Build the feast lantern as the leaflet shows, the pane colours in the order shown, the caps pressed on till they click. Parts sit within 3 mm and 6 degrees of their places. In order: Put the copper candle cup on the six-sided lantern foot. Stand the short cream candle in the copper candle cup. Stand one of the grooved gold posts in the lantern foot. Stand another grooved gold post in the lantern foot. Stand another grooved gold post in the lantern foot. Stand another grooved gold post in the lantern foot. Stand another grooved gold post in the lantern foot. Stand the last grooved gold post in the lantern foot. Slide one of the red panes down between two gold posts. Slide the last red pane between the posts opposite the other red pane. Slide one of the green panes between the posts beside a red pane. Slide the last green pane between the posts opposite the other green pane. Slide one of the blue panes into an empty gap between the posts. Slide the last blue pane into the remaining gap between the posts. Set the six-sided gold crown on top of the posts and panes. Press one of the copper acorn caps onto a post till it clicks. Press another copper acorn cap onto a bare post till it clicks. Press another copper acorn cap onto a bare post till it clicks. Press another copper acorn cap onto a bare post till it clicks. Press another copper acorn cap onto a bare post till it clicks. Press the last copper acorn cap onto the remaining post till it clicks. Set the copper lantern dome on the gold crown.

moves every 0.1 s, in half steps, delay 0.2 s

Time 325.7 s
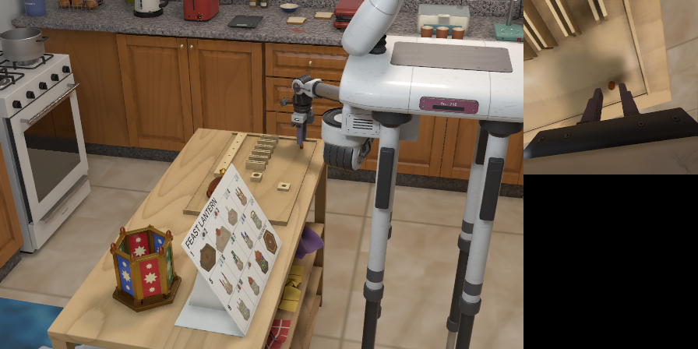C530 R534787820500600500539500592030e592723751

hold
R503510501
R504518500e500516500
R503522501
R500518500
hold
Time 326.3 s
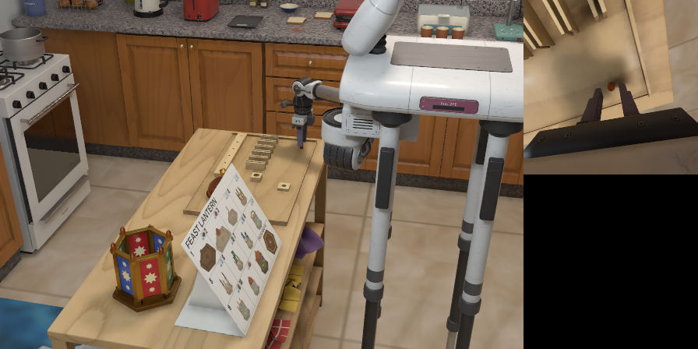C530 R534790820500600500539500592030e592724750

hold
R500500500500500500470
hold
hold
hold
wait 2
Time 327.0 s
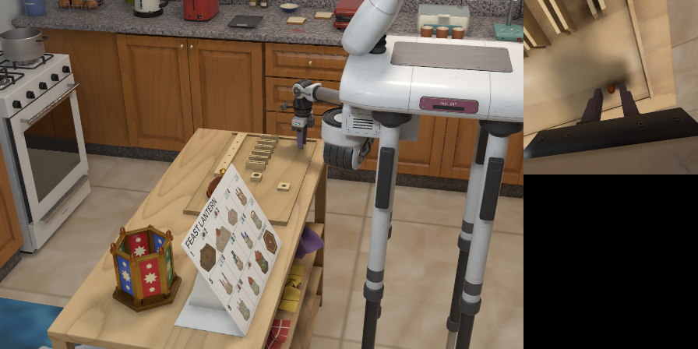C530 R534792820500600500539500592026e592726750

hold
hold
R498488496
R493476488
R479468463
R464468439
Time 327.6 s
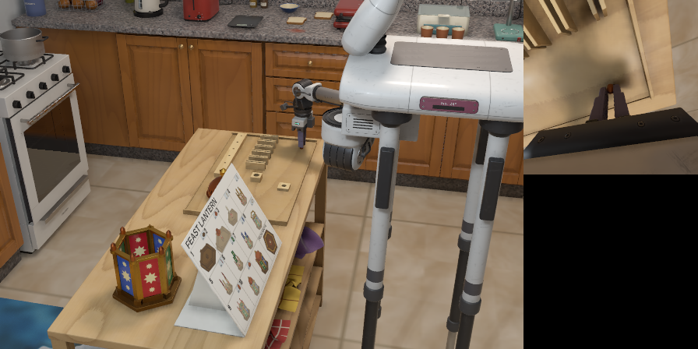C530 R534791820500600500539500592011e592725750

R453470422
R447472412
R443474407
R443476407
R443478407e493496505
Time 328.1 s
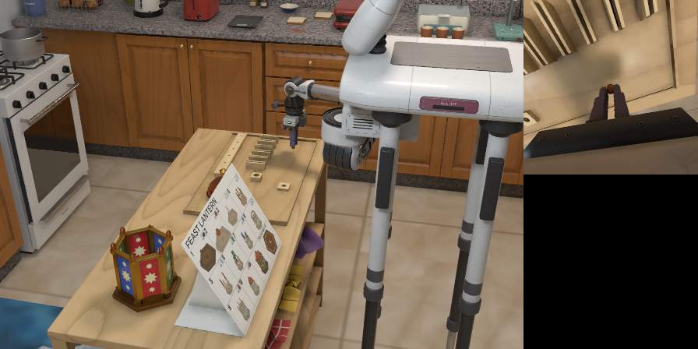C530 R524783803500600501539500592011e597721748

R444478406
R443478407
R443478407
R443478407
R444478406
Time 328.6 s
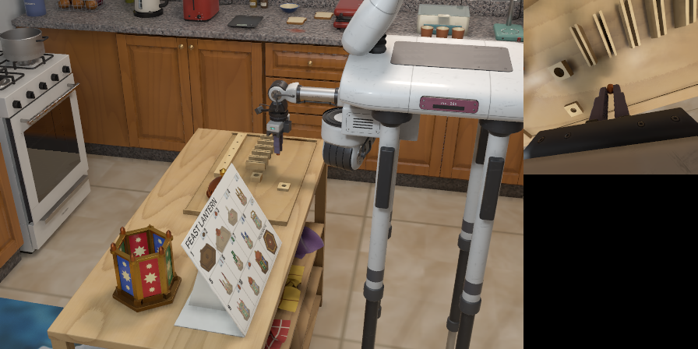C530 R508777778500600500539500592011e595718749

R444478406
R443478409
R443478409e437490519
R443478407e432494519
R443480407
